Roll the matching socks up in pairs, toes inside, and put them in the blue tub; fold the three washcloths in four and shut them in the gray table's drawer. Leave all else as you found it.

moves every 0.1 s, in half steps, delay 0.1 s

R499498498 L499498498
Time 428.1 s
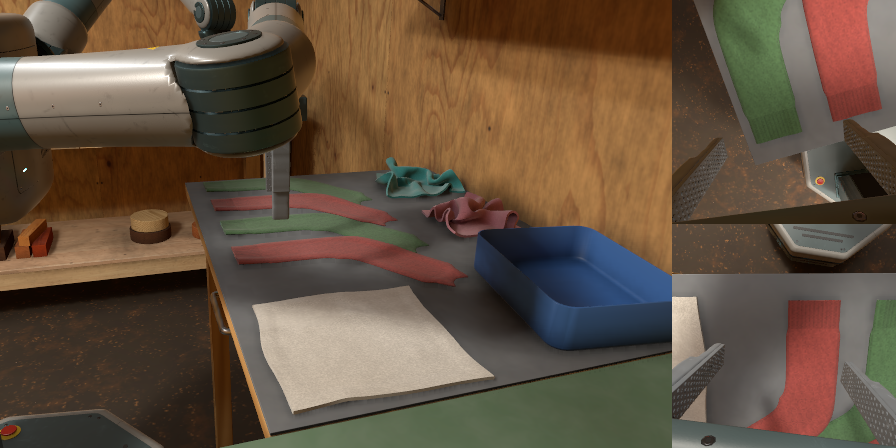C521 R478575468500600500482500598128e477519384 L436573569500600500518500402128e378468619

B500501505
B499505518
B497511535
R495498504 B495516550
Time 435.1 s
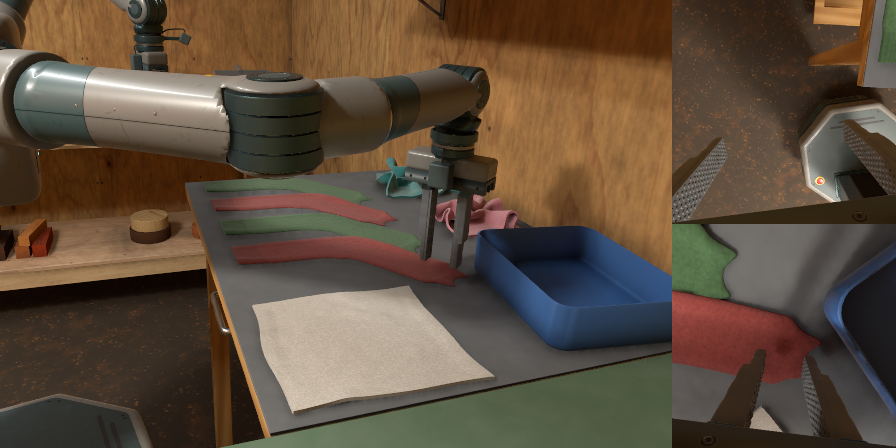C521 R544595462499600500584500445040e483530402 L389573606500600500551500414128e318468633

L494496507499498498500
L492494510501496497500
L491494513501494497500
L488492517501492497500e477502498
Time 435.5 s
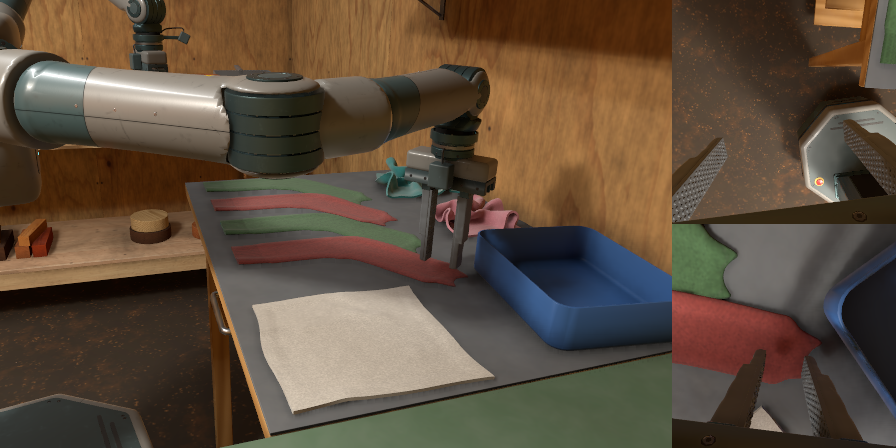C521 R544595462499600500584500445040e483530402 L389572607501600500553500415128e315469633

L487490519500492496500e471504498
L484488523500492496500e463504497
L483488525499490494500e460506499
L480488527499490494500
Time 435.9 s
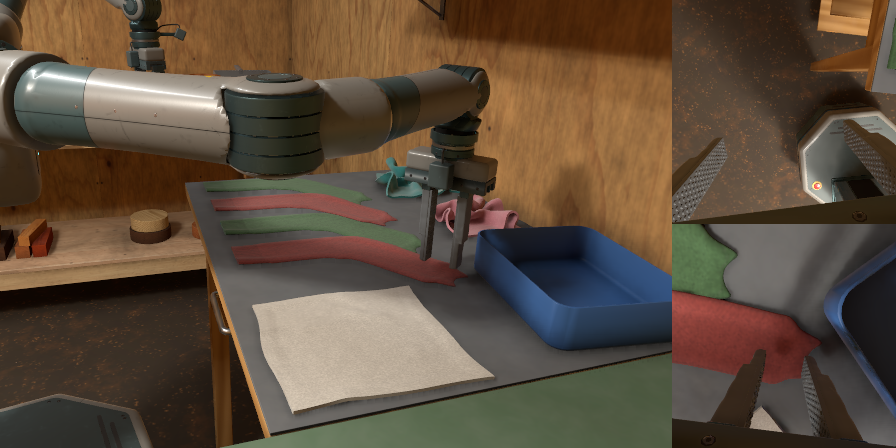C521 R544595462499600500584501445040e483530402 L386571611503600500556498418128e309470633

L479488530499488494500
L477488531499488494500e451516499
L477488531498486492500e448518498
L476490529498486492500e444518497
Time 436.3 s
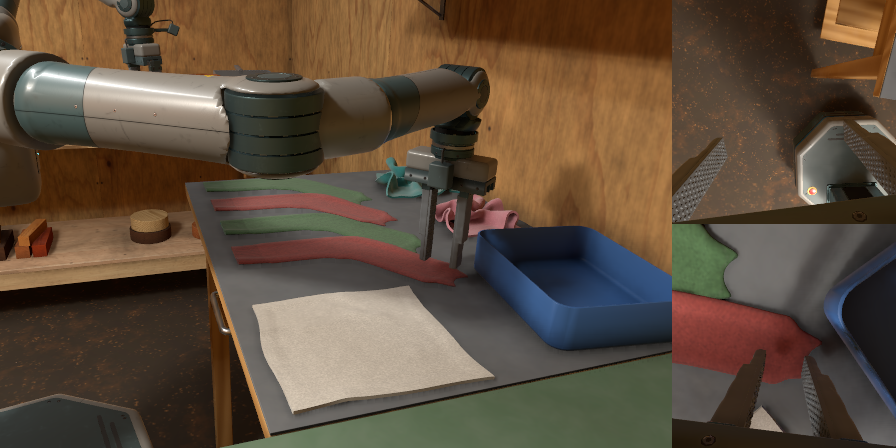C521 R544595462499600500584501445040e483530402 L383569616508600499562495422128e300473633

L473490528498486490500e442526498
L473492528496486491500e443530500
L472494526496486491500e441538501
L474498525493488490500e444542502
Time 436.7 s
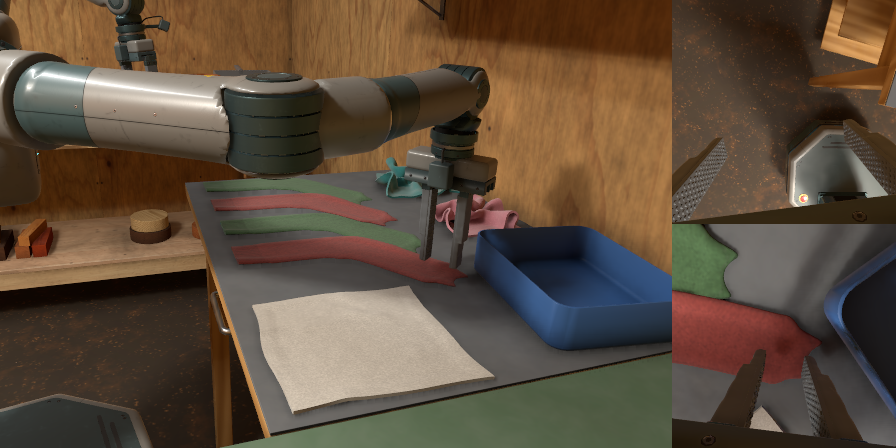C521 R544595462499600500584501445040e483530402 L379568620513599498568489427128e289478633

L477500522493488490500
L479502521492488488500
L481506516492488488500
L484508512490490487500
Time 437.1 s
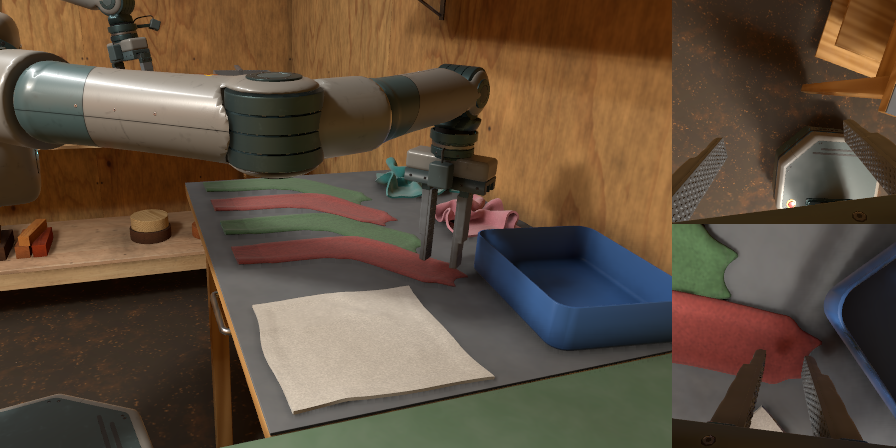C521 R544595462499600500584501445040e483530402 L376568624520598494571481433128e278487633

L488512508488492488500
L493512503488494488500
L497516499488496488500e471570509
L504516494488496488500e477578513
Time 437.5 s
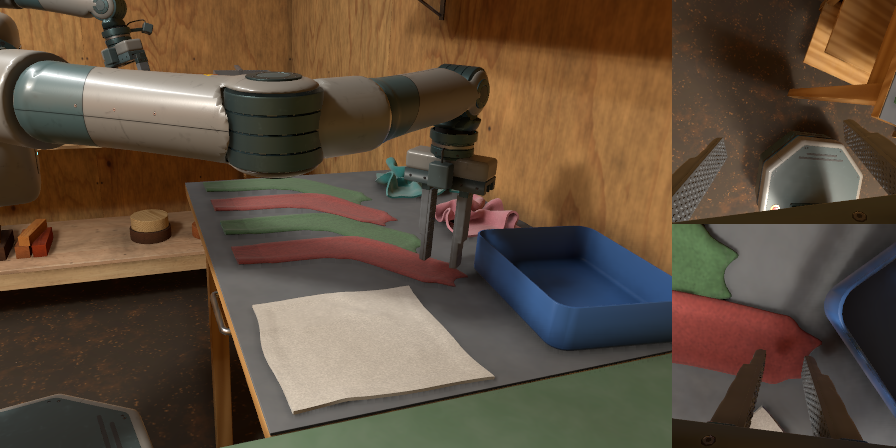C521 R544595462499600500584500445040e483530402 L375570625527595489572472437128e271499634

L511518490488498488500e486586517
L516518486488502488500e493586519
L522518481486504489500e504590522
L528518476485506487500e513590523
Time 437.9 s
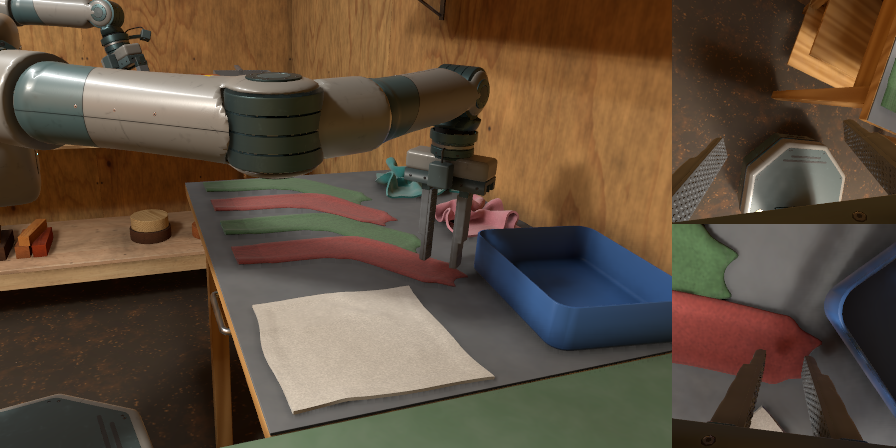C521 R544595462499600500584500445040e484530402 L377573623534592482570462440128e269512637

L534516473488508488500e521590526
L540514468488510488500e531588528
L545510464490514489500
L550508459490516489500e549580530
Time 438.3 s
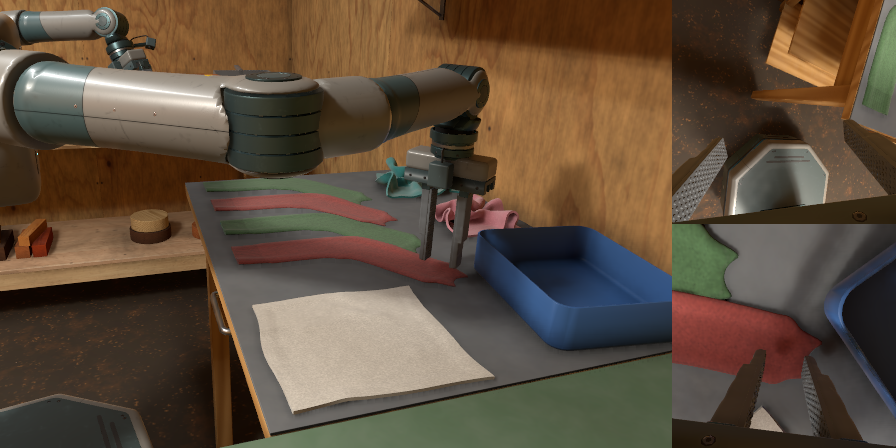C521 R544595462499600500584500445040e484530402 L384576619539588473564453439128e273525641

L553506458491518491500
L554502455494518492500e567564531
R497498499 L555500452494520492500e571548529
L558494449497522493500e575532529
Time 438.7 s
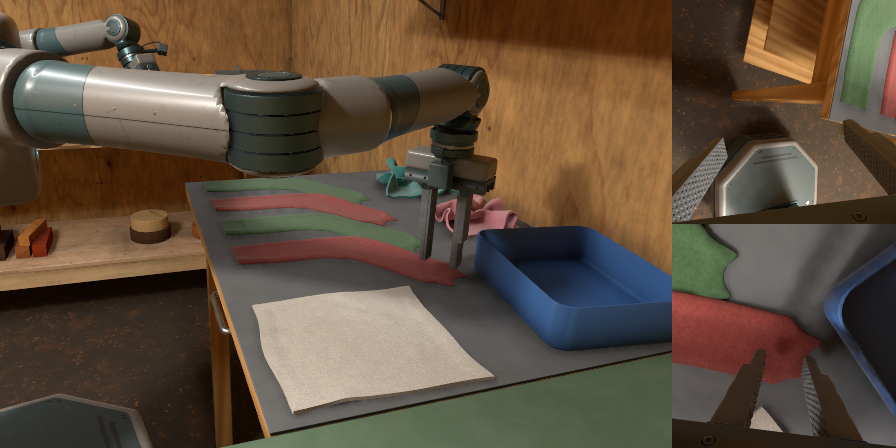C521 R544595462499600500584500445040e483529402 L392577612540585465555448435128e282536645

L559492446499524494500e584528529
L558488444502524495500e592520528
L554488446505524496500e589512525
L553486447505524496500e590504522
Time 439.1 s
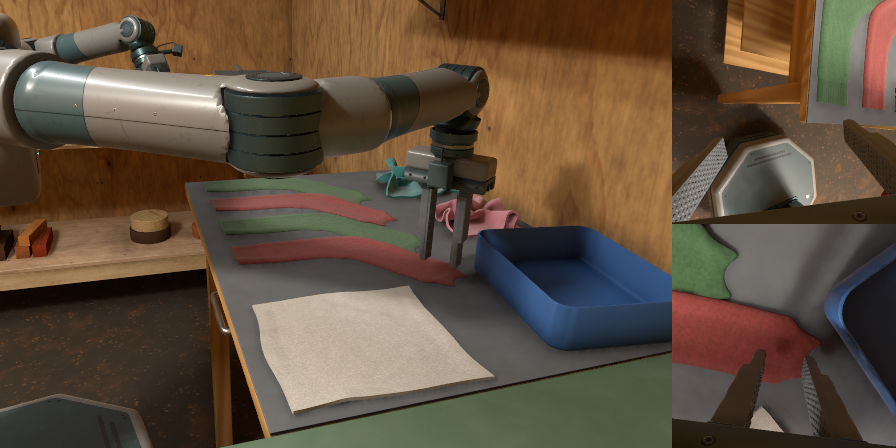C521 R544595462499600500584500445040e483530402 L402576603537584460544446428128e297540649

L549482449507524497500e591494520
L545482450510524498500e592484517
L543480451513524499500e593474514
L541480455513524499500e593468510
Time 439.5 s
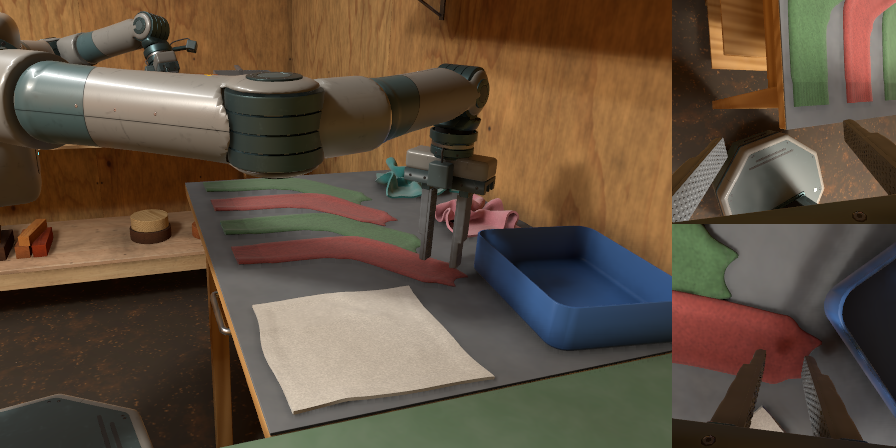C521 R544595462499600500584500445040e483530402 L410573595533585460533449420128e311538652

L538480458515524500500e587462508
L532480461516522501500
L530480464518520501500
L527480468518518501500
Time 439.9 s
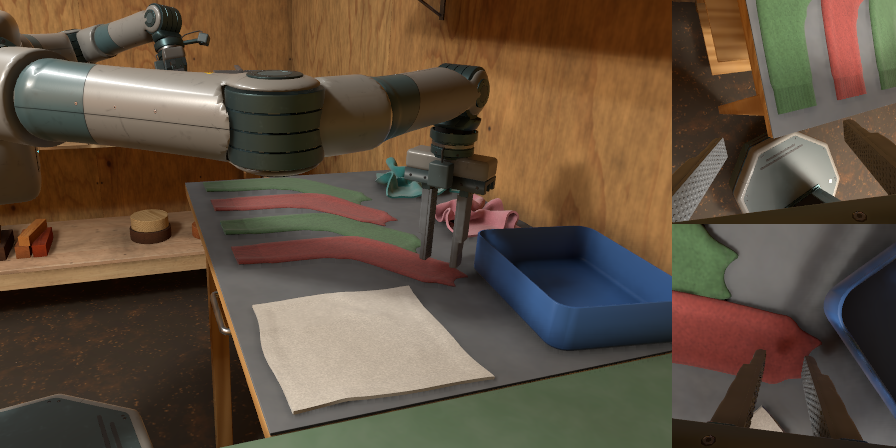C521 R544595462499600500584500445040e483529402 L416570588527589463523457413128e326532653

Re504502505 L523482474521518501500e568434495
L520482477521518501500e558420493
L518480481521516501500e556416487
L517480483521514501500e553432486
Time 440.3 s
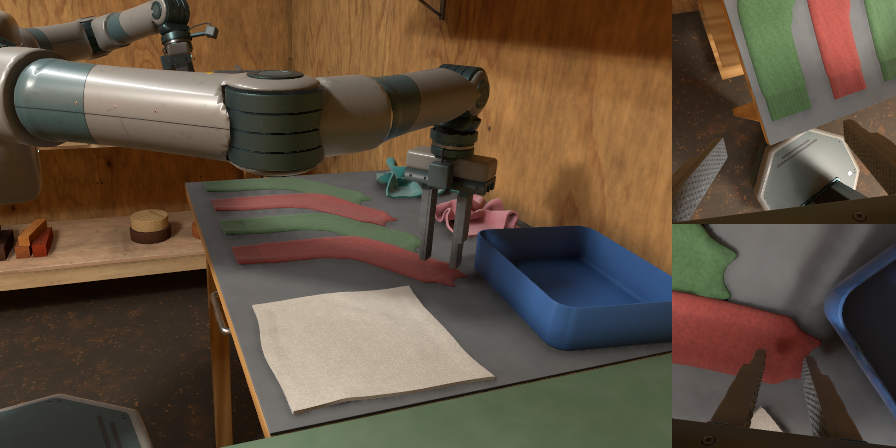C521 R544595462499600500584500445040e483529402 L420568584523593471514467406128e336522652

L515480489521512501500e552436483
L512482492521512501500e546434481
L510482493521510501500e542438481
L507484497519508502500e537442481
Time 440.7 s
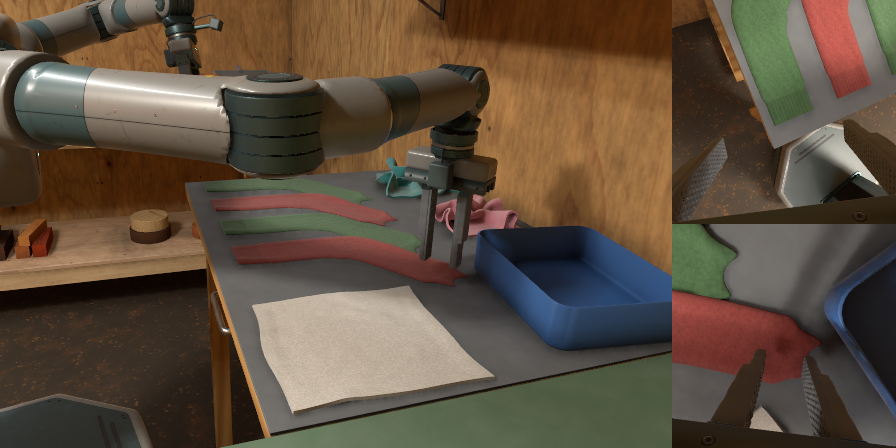C521 R544595462499600500584500445040e483530402 L423565583521596481508479403128e344511649

L506484499519508502500e535446480
L504484500519506502500e531450481
L505484502516506501500e527454481
L505486502516504501500e525458482
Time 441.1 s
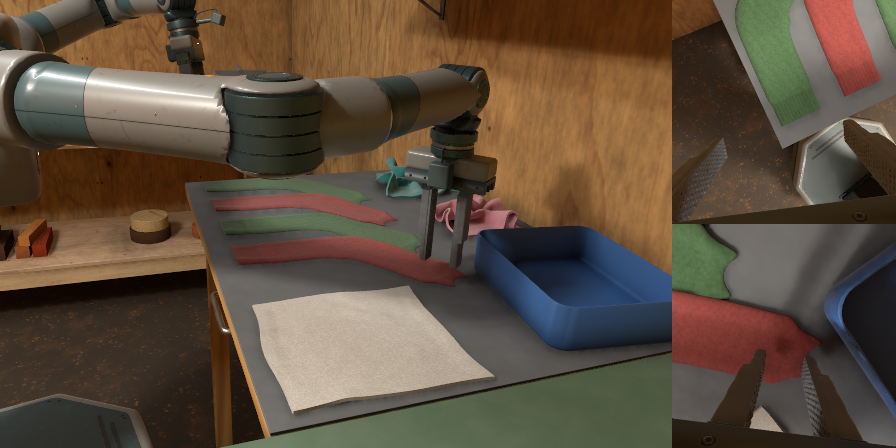C521 R544595462499600500584500445040e483529402 L424562583519598490504489401128e348502646

L503488503513504500500e518462483
L502488504512504501500e517468483
L500488504510504502500e514472487
L500490504509502500500e512476488
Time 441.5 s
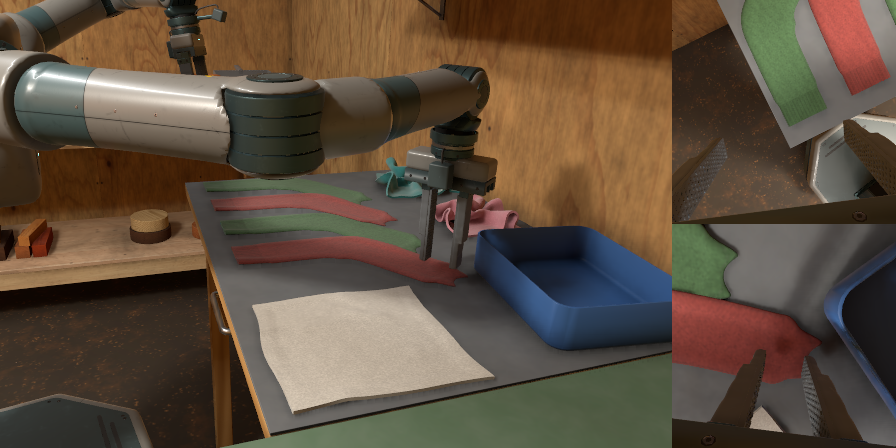C521 R544595462499600500584500445040e483530402 L425561583518598496502496400128e351496644

L499492503507502501500e511482490
Le507488492
L498496501504500500500
L498498501502500499500
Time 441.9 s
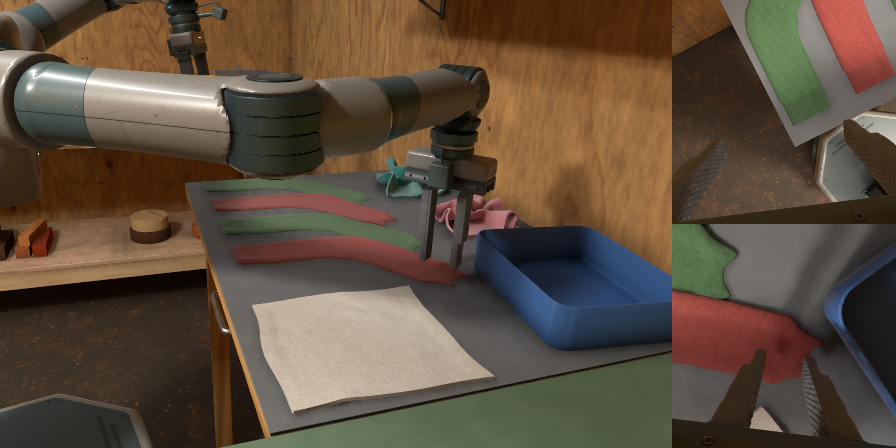C521 R544595462499600500584500445040e483530402 L425560583517599500501499400128e352493642

hold
hold
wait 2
L494498501
hold
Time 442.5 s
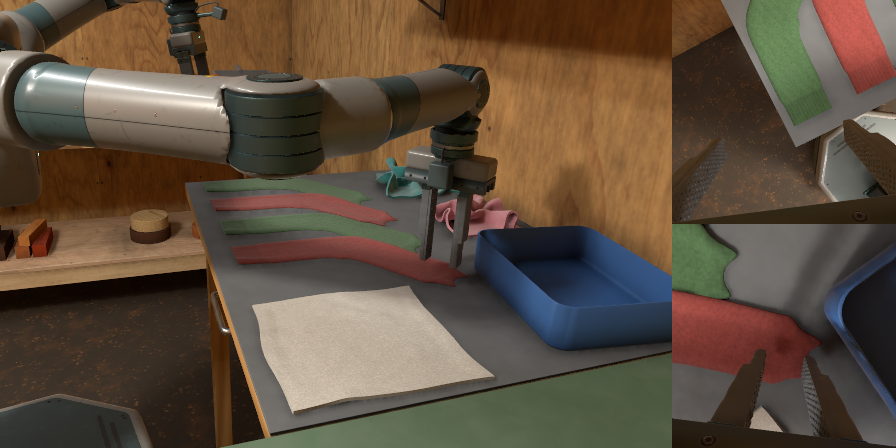C521 R544595462499600500584500445040e483530402 L425560583517598500501500400128e352493642

hold
hold
L498498501
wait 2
L514504465500512500493
L532512430500524500486
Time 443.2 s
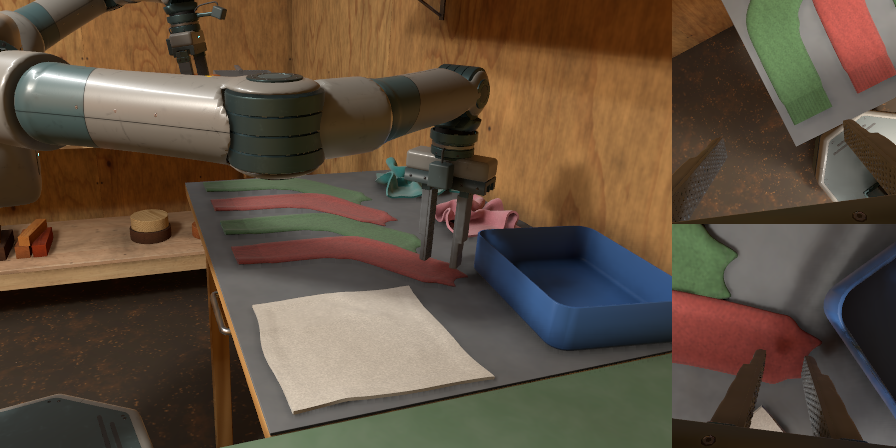C521 R544595462499600500584500445040e483530402 L425560583517598500501500400124e352493642

L545520402501534502500
L551522392501536502492
L550524389500538500500e610500447
L546524390500538500493e607502441
